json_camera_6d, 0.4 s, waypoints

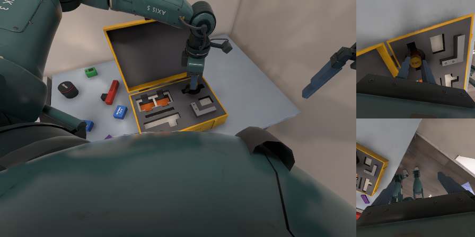R 308 -32 280, 0 51 86, 91 35 -21, 110. L 56 -130 545, 0 52 85, -14 85 -51, 29. Base. Head 24 59. Camera 496, 0 -52 -86
{"right": {"position": [0.308, -0.032, 0.280], "rotation": [0.408, -0.783, 0.470, 0.913, 0.349, -0.211], "gripper": 0.110}, "left": {"position": [0.056, -0.130, 0.545], "rotation": [0.990, 0.122, -0.075, -0.143, 0.845, -0.515], "gripper": 0.029}, "base": [0.000, 0.000, 0.000], "head": [0.420, 1.029]}

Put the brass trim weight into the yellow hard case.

{"right": {"position": [0.308, -0.032, 0.280], "rotation": [0.408, -0.783, 0.470, 0.913, 0.349, -0.211], "gripper": 0.110}, "left": {"position": [0.056, -0.129, 0.547], "rotation": [0.988, 0.130, -0.079, -0.153, 0.844, -0.514], "gripper": 0.018}, "base": [0.000, 0.000, 0.000], "head": [0.419, 1.029]}
